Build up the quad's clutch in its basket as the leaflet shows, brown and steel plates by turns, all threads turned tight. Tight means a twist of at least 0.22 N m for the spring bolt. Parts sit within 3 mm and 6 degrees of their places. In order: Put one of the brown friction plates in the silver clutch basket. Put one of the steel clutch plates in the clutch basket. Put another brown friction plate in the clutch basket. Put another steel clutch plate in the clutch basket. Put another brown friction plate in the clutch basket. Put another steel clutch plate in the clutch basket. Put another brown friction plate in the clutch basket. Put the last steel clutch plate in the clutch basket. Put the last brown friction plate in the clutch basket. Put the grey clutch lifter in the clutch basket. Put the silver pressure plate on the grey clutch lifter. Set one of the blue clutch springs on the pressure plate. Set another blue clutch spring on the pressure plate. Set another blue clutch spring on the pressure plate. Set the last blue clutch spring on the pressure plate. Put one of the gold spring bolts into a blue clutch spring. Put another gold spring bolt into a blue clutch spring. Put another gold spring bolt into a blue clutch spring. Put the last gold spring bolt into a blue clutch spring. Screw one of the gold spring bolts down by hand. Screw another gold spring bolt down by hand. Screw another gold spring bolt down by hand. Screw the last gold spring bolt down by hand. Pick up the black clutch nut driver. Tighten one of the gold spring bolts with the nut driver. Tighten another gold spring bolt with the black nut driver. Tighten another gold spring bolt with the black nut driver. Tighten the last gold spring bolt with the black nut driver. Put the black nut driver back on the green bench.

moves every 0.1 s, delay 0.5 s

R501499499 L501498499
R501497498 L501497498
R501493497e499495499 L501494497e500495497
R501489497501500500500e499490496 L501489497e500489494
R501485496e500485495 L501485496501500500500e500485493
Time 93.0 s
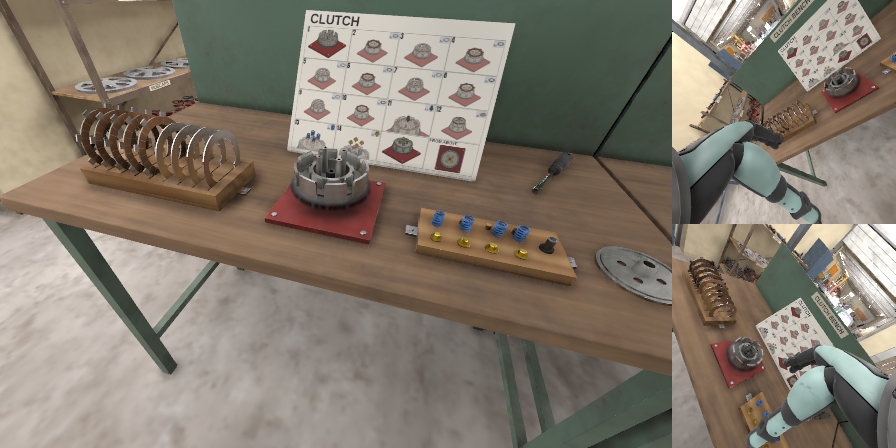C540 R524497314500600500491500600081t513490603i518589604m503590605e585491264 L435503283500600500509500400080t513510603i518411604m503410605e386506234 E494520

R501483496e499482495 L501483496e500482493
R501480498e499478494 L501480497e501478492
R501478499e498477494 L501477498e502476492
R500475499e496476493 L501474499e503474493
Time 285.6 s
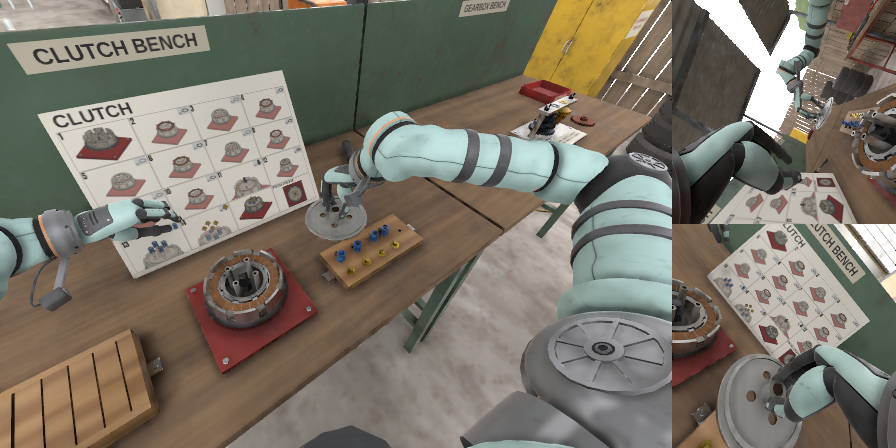C546 R504597353500600501433500574017t512523604i520553606m505553605e595556322 L437591335542570558429565473004t513473605i513448606m506463562e396598237 E471541

R465503476500502500500
R468504477500502501500
R472504479500502501500
R476505482
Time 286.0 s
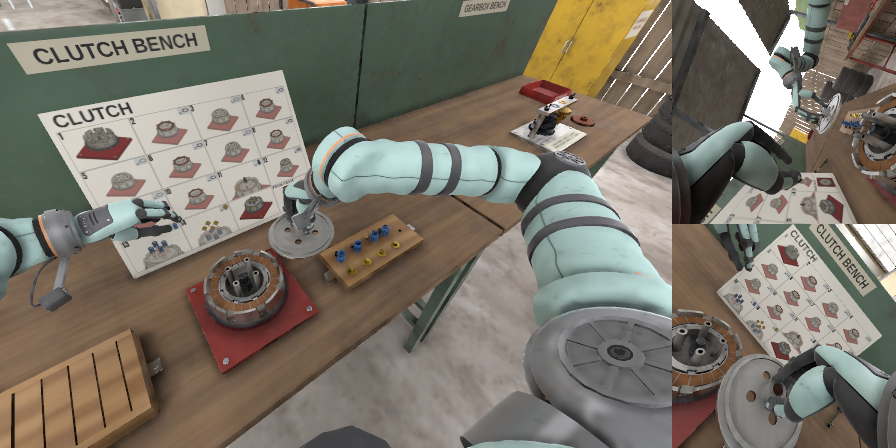C546 R488597342500600501436500577017t512523604i520553606m505553605e579561331 L437591335542570558429565473004t513473605i513448606m506463562e397598237 E471541

R480508485500501500500
R485510489500502500500
R492507494
R498503497
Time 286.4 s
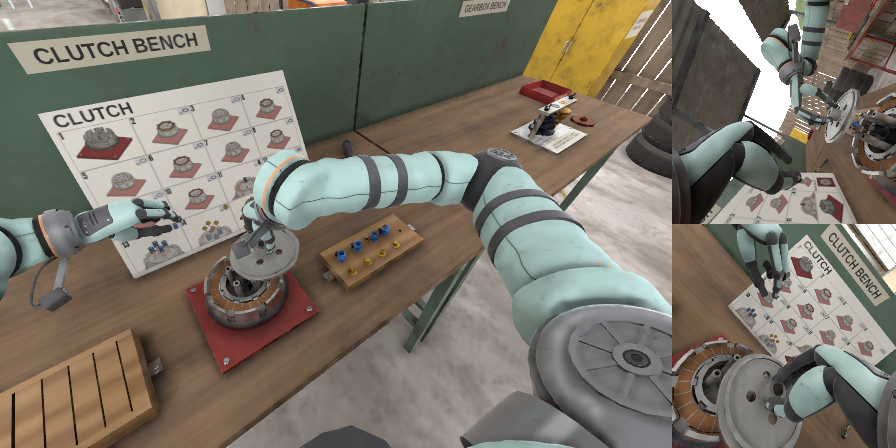C546 R473600332500600500438500579017t512523604i520553606m505553605e561564335 L437591335542570558429565473004t513473605i513448606m506463562e397598237 E471541

hold
R502499499
hold
hold
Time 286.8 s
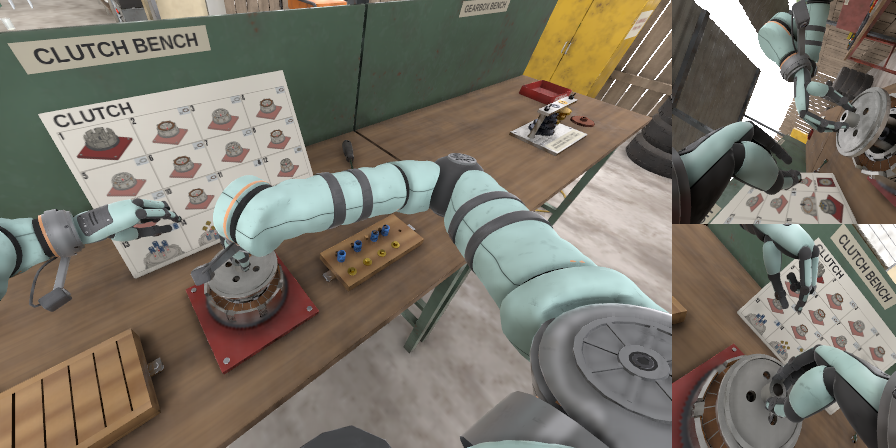C546 R465604327501600500440500580017t512523604i520553606m505552605e549567335 L437591335542570558429565473004t513473605i513448606m506463562e397598237 E471541

hold
hold
hold
R502499500
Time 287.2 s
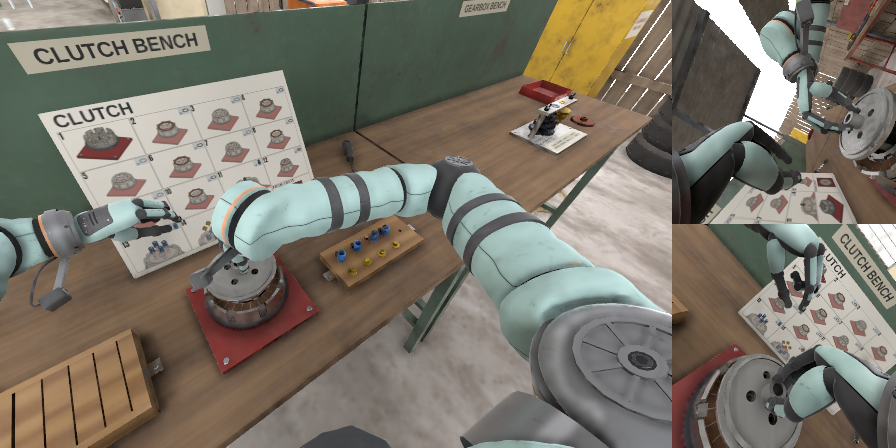C546 R464605327500600500440500580017t512523604i520553606m505553605e548568335 L437591335542570558429565473004t513473605i513448606m506463562e397598237 E471541

hold
R501498499
hold
hold
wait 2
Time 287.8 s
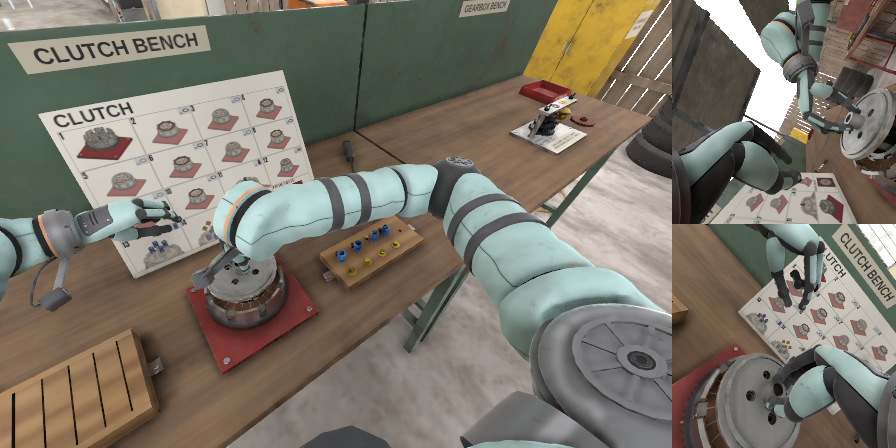C546 R465605327500600500440500580017t512523604i521553606m505553605e548568335 L437591335542570558429565473004t513473605i513448606m506463562e397598237 E471541

hold
R502497499500498502500
R502497500500496504500
R502497500500497504500
hold
R501499499
R500500499
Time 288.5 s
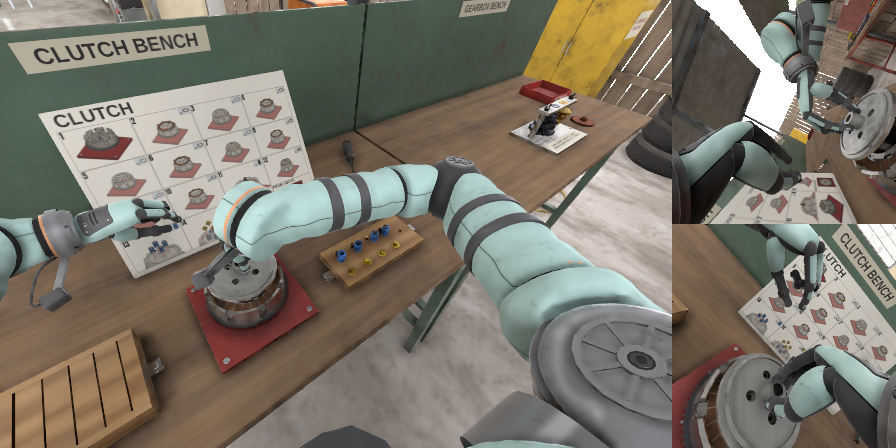C546 R465605327500600500440500580017t512523604i521553606m505553605e548568335 L437591335542570558429565473004t513473605i513448606m506463562e397598237 E471541

R500501499
hold
R501500499
hold
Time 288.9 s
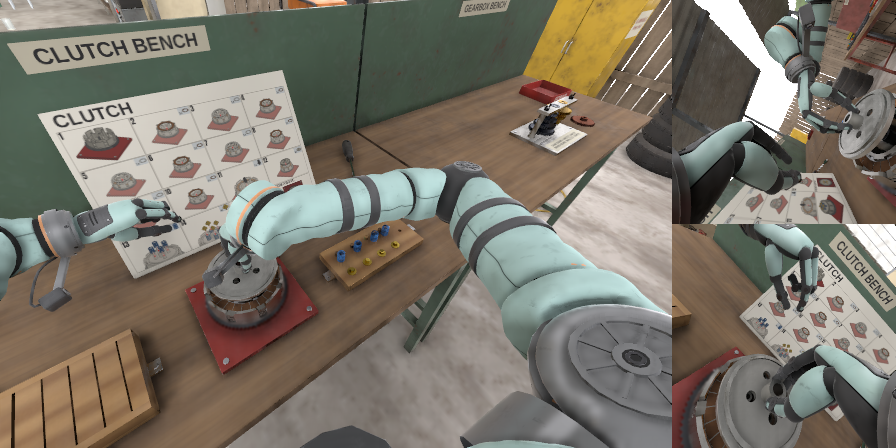C546 R465605327496600500437497578017t512523604i521553606m505553605e551569335 L437591335542570558429565473004t513473605i513448606m506463562e397598237 E471541

R500500499
hold
hold
R501497499
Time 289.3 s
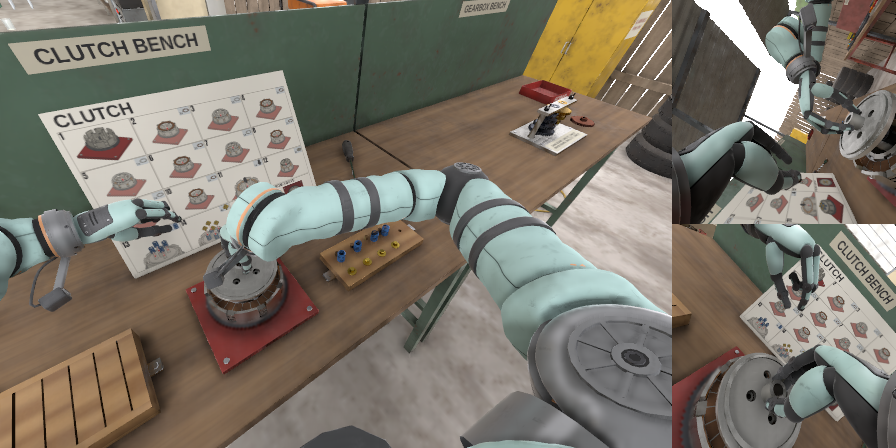C546 R465606327495600500437497578017t512523604i520553606m505552605e552570335 L437591335542570558429565473004t513473605i513448606m506463562e397598237 E471541

R501494499
R500492499
R500491499
hold
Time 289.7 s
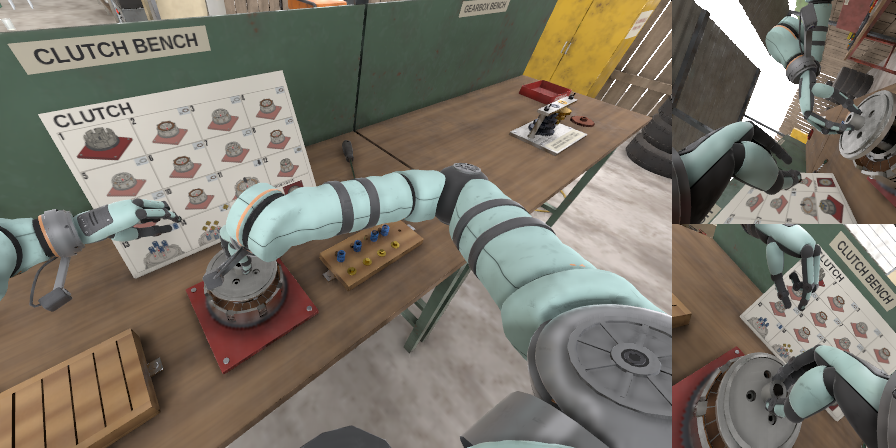C546 R465606327495600500437497578017t512523604i520552606m505552604e552570335 L437591335542570558429565473004t513473605i513448606m506463562e397598237 E471541

R501499499
Rt502520494m500495498
R501500499
hold
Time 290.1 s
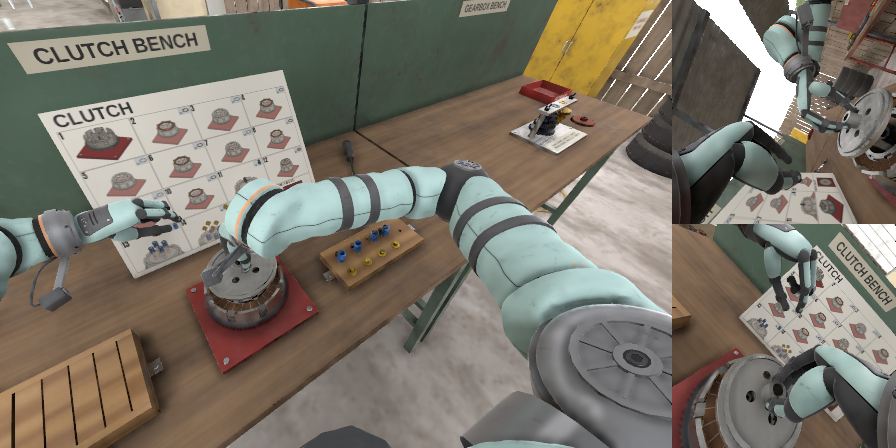C546 R465604327496600500437497578017t512523604i520553606m505552604e552569335 L437591335542570558429565473004t513473605i513448606m506463562e397598237 E471541

hold
hold
R500499499499500500500
R500500499498499500500
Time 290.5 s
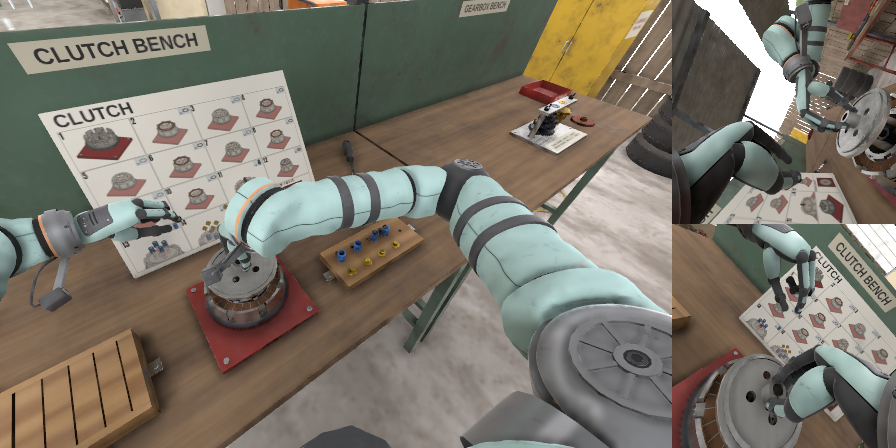C546 R465604327496600500437497578017t512523604i520552606m505552605e551569335 L437591335542570558429565473004t513473605i513448606m506463562e397598237 E471541

hold
R500499499
R500499499
R501500499
R501501499t504520494i498486495
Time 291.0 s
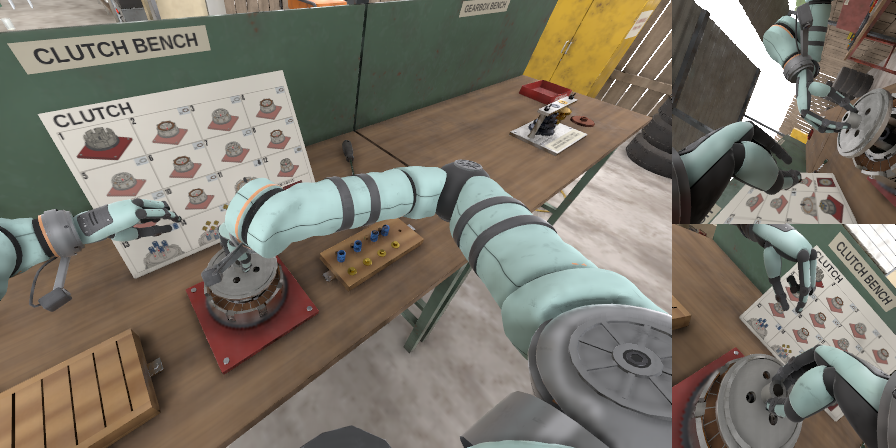C546 R465604327496600499437498578017t512523604i520552606m505552605e552569335 L437591335542570558429565473004t513473605i513448606m506463562e397598237 E471541

R501502499
hold
hold
R500498499
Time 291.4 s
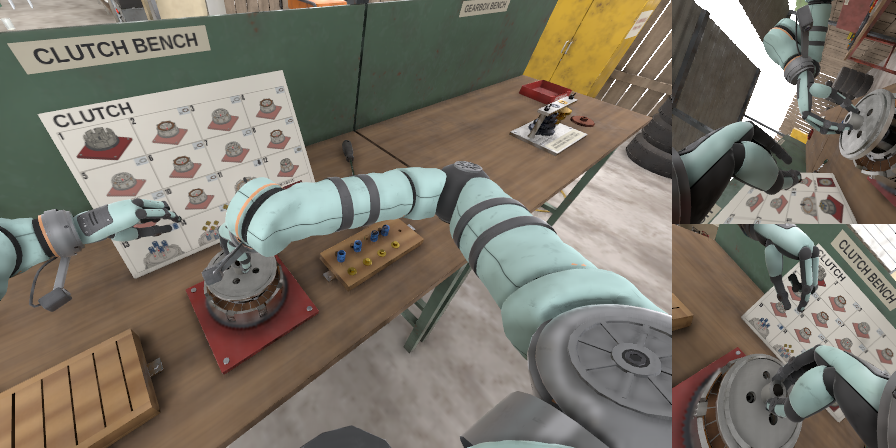C546 R464605327496600498436499577017t512523605i520552606m505553605e552570335 L437591335542570558429565473004t513473605i513448606m506463562e397598237 E471541

hold
R501498499
R501503499
R501508499
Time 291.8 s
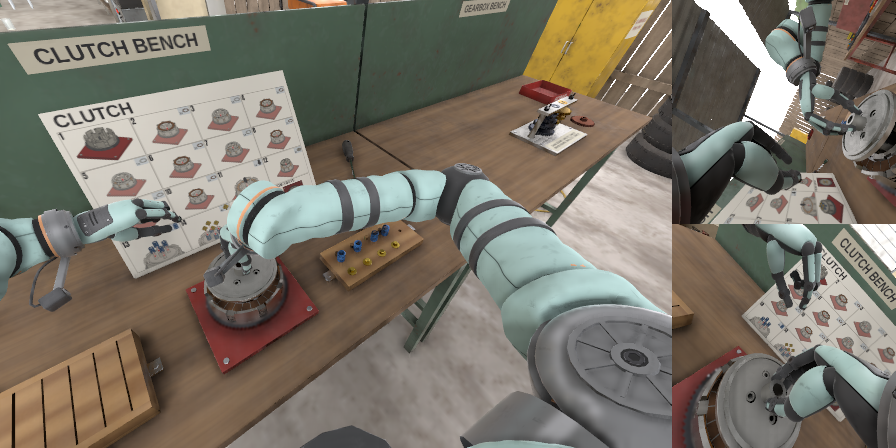C546 R465606327496600498436499577016t512523605i522552606m505553605e552570335 L437591335542570558429565473004t513473605i513448606m506463562e397598237 E471541

R500510499
R500510499
R501509498t505520493i496486495
R500506499
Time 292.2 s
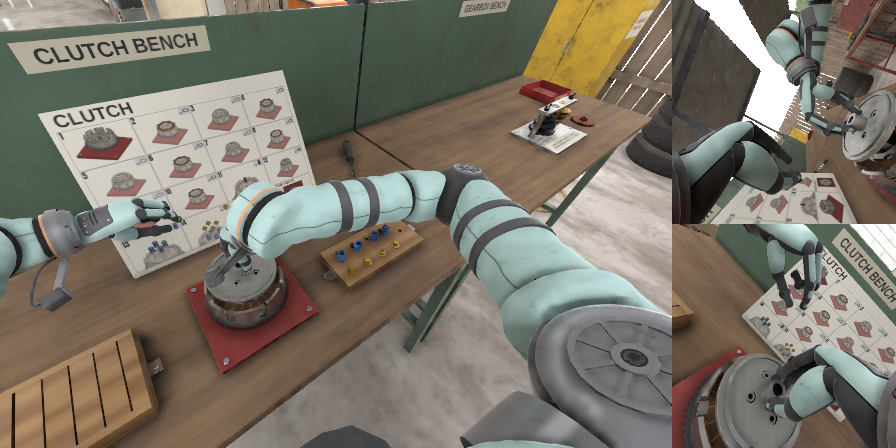C546 R465607327496600498436499577016t512523605i522552606m505553605e552570335 L437591335542570558429565473004t513473605i513448606m506463562e397598237 E471541

R500503499
R500500499
hold
hold
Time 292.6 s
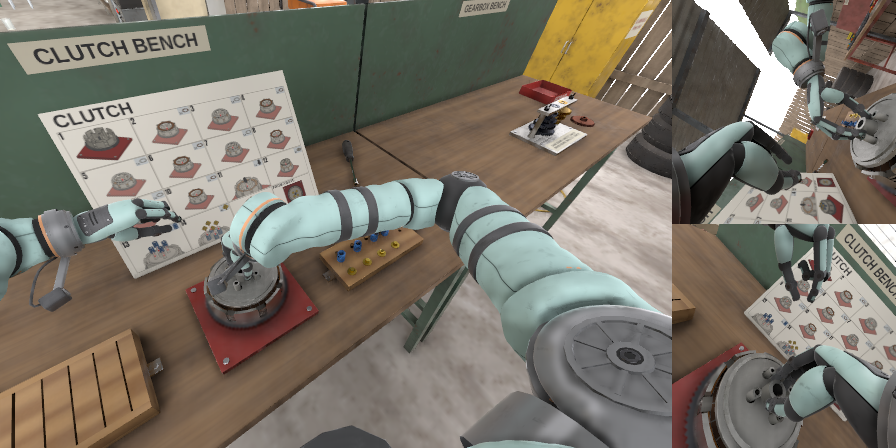C546 R464611327496600498436499577016t512523605i522552606m505552605e552574334 L437591335542570558429565473004t513473605i513448606m506463562e397598237 E471541

Rt502510498i499492498m500498500
Rt499500500i500499500m500499500
Rt500499500i500501500m500501500
Rt500499500i500502500m500502500
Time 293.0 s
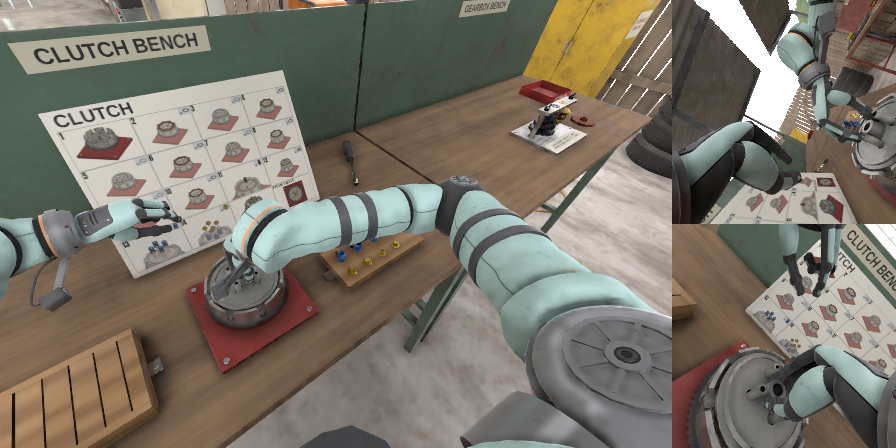C546 R465613327496600498437499577017t513523605i520553606m505552604e553575333 L437591335542570558429565473004t513473605i513448606m506463562e397598237 E471541

Rt500499500i500502500m500503500
Rt500498500i500503500m500503500
Rt500494500i500509499m500508500
R500499499t500496499i499509498m500509500
Rt500499500m500508500
Ri499501499m500502500
R503494500500501500500t500501500i500498500m500498500
R506485501500502500500
R513480506500504500500t500501500i500497501m500497501
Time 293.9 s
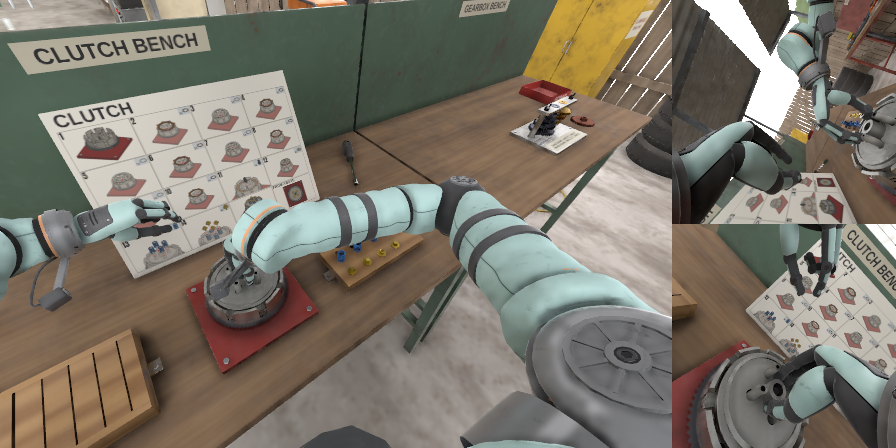C546 R465613327496600498436499577025t513519605i521557606m506557605e553575333 L437591335542570558429565473004t513473605i513448606m506463562e397598237 E471541

R523481512500507499500t500505499i500499500m499498499
R535485517500509499500t500509499i500499500m499495499
R542491522501510499500t500509498i500498499m500496498
R545498524500510498500t500497500i500499500m500499500
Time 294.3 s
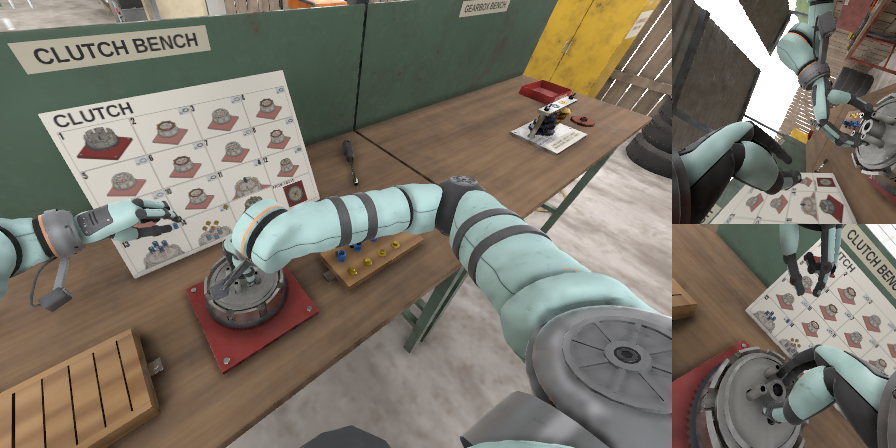C546 R465613327496600498437499578032t513518605i520563605m506563605e553575334 L437591335542570558429565473004t513473605i513448606m506463562e397598237 E471541

R545502524500510498500t500494501
R544508523500509498500m500501501
R542513522501509498500
R537517520501509499500
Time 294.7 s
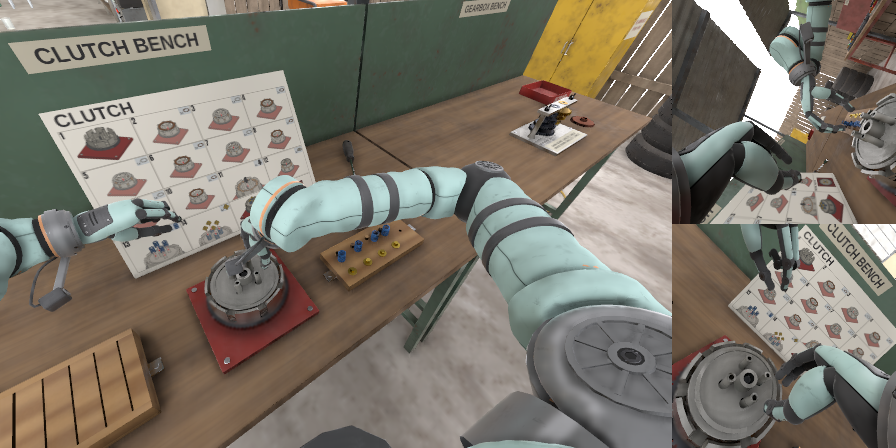C546 R474605332496600499445499583026t513522604i520560605m505561605e561568335 L437591335542570558429565473004t513473605i513448606m506463562e397598237 E471541

R531522516500508499500
R523525511500507498500
R515526507501505499500
R507520503501503499500
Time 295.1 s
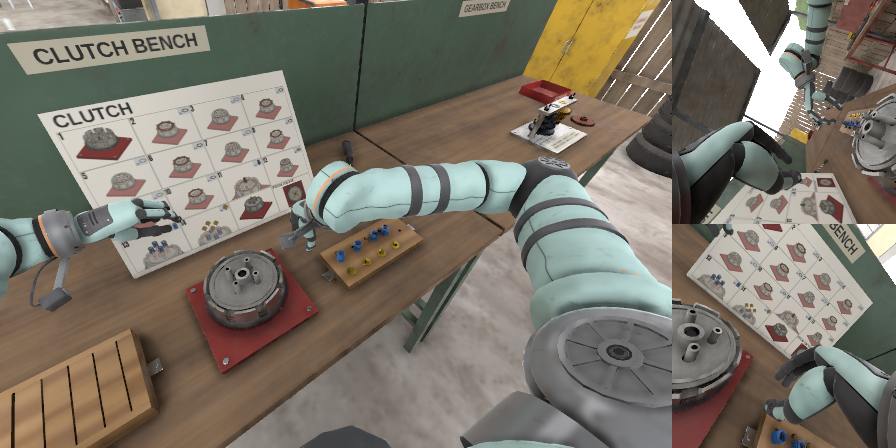C546 R494607343498600499457500591027t513520604i520560605m505559605e580564330 L437591335542570558429565473004t513473605i513448606m506463562e397598237 E471541

R502510501
R500503499
hold
R500499498
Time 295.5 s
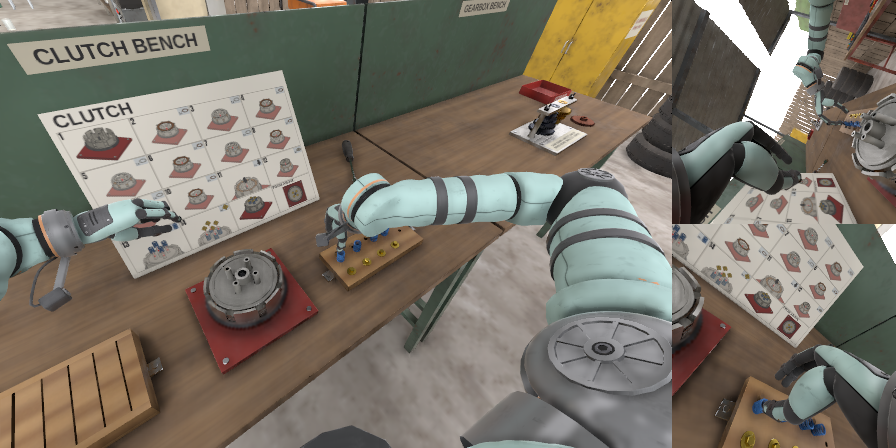C546 R508617351500600499469501595028t513519605i520560605m505560605e590565325 L437591335542570558429565473004t513473605i513448606m506463562e396598237 E471541

hold
hold
hold
hold
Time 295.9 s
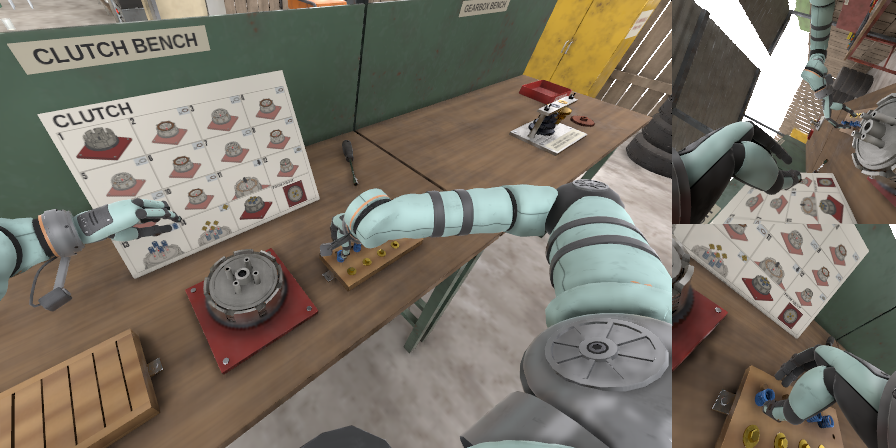C546 R510623352500600500472500596028t513519605i520560605m505560605e591568324 L437591335542570558429565473004t513473605i513448606m506463562e397598237 E471541

hold
R499498499
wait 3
R501503499
R502508500500500501500
R502509500
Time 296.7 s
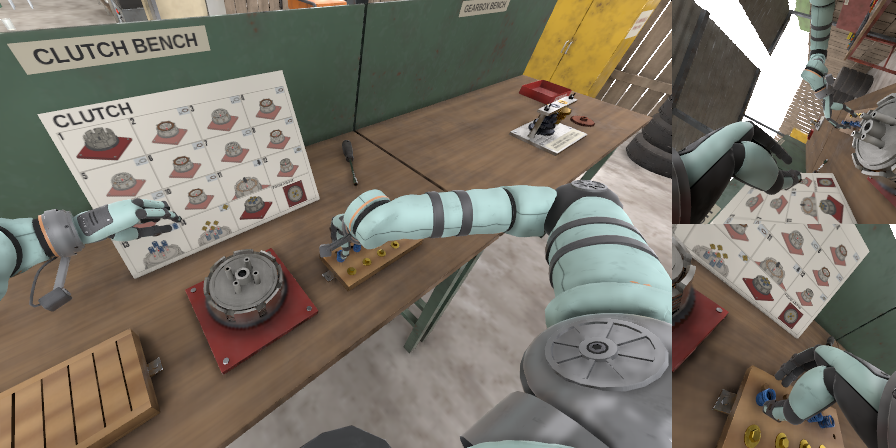C546 R510623352501600500472500596028t513519605i520560605m505560605e591568324 L437591335542570558429565473004t513473605i513448606m506463562e397598237 E471541

R501507499
R500503499
hold
hold
Rt500504500i500498500m500497500
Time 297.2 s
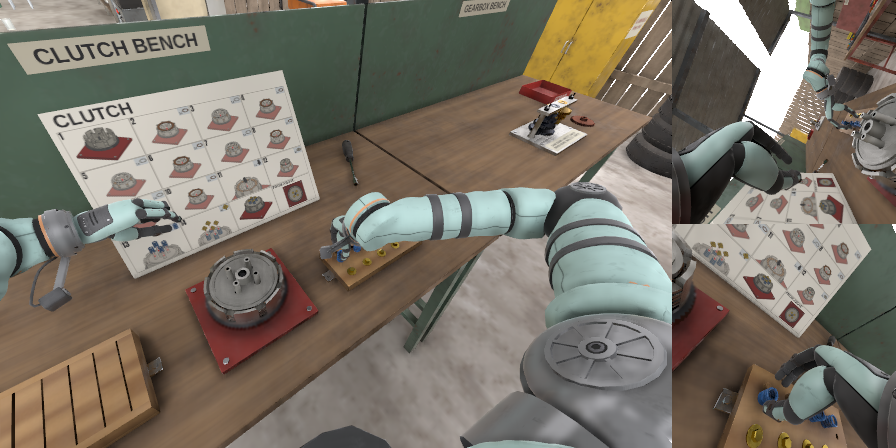C546 R510626352500600500472500596028t513519605i520560605m505560605e591569323 L437591335542570558429565473004t513473605i513448606m506463562e397598237 E471541

Rt500506500i500496500m500495500
Ri500496500m500495500
Rt500505500i500496500m500495500
Rt500504500i500496500m500495500
Rt500504500i500496500m500495500
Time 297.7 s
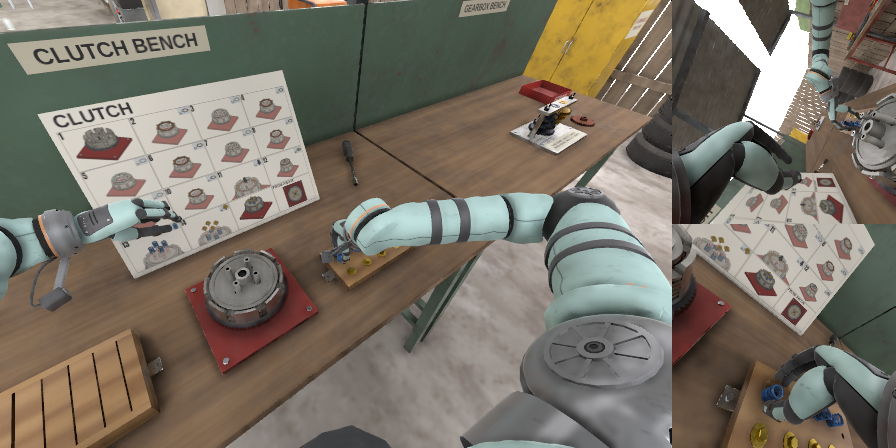C546 R510628352500600500472500596028t513519605i520560605m505560605e591570323 L437591335542570558429565473004t513473605i513448606m506463562e397598237 E471541

Rt500505500i500496500m500495500
Rt499500500i500495500m500500499
Rt500504499i500499500m500498499
Rt500508497i500498499m500497498
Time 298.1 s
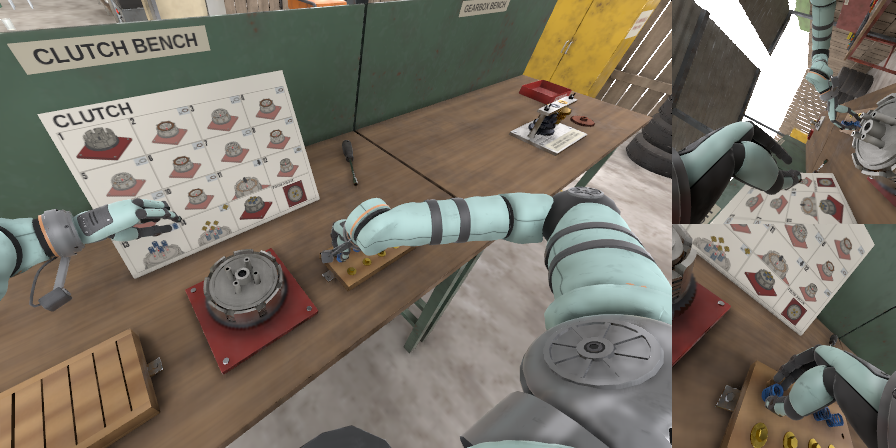C546 R510628352500600500472500596016t513525605i520555605m505554605e591570323 L437591335542570558429565473004t513473605i513448606m506463562e396598237 E471541

Rt501512496i499498498m500495498
Rt501509498i499497499m500496499
R500497499i499496499m499495499
R499489498
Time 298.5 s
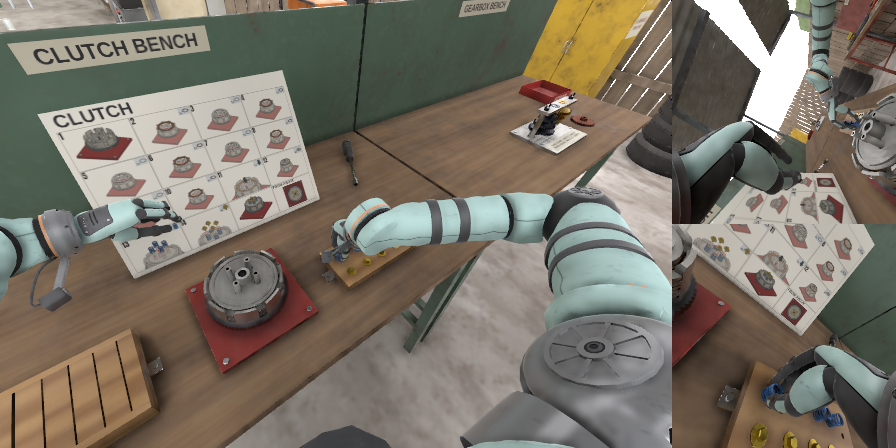C546 R510628352500600500472500596013t513526605i520551606m505552605e591570323 L437591335542570558429565473004t513473605i513448606m506463562e397598237 E471541

R498479498
R494469496
R489463493
R481460490
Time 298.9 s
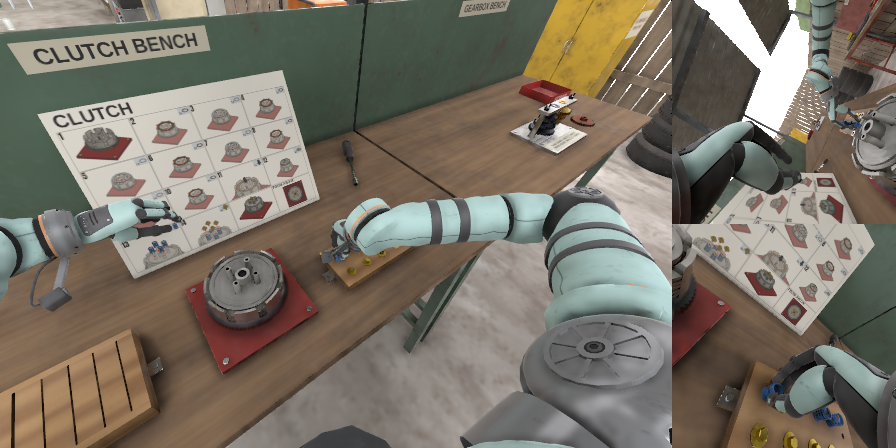C546 R510628352500600500472500596011t513528604i520553605m506552605e591570323 L437591335542570558429565473004t513473605i513448606m506463562e396598237 E471541

R473461486t501509497m500495498
R466467483
R461473481t500509497
R457479480t500510497i499495499
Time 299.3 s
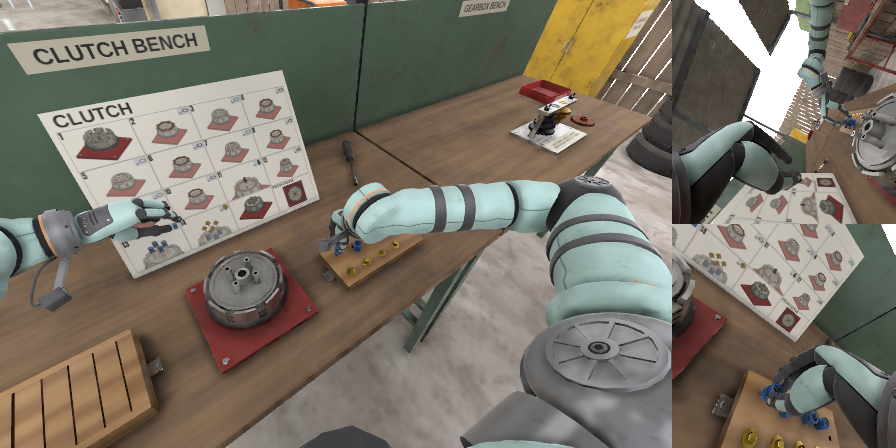C546 R508618351500600500472500596011t513528605i520552605m505551606e590567324 L437591335542570558429565473004t513473605i513448606m506463562e396598237 E471541

R456485478i499494498m500494497
R455490477t500511496
R455494477
R457500478
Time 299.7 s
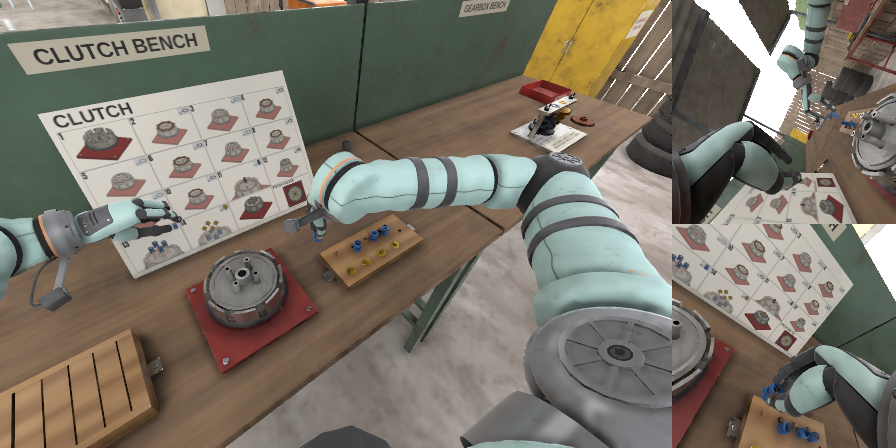C546 R495603345500600500472500596011t513528605i520552605m505551606e579562331 L437591335542570558429565473004t513473605i513448606m506463562e396598237 E471541

R460505480e454507496
R468511484
R478514488
R489510493
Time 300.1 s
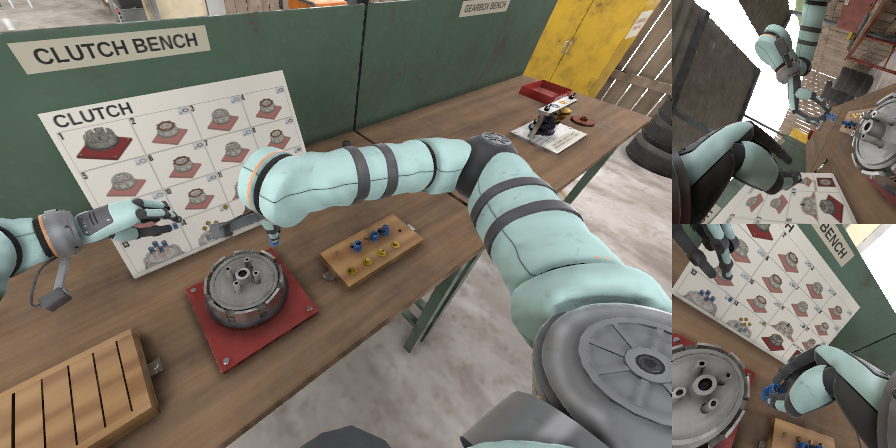C546 R476597336500600500472500596010t513528605i520552605m505550605e557559336 L437591335542570558429565473004t513473605i513448606m506463562e397598237 E471541

R498504497
R502501499
R502500499
hold
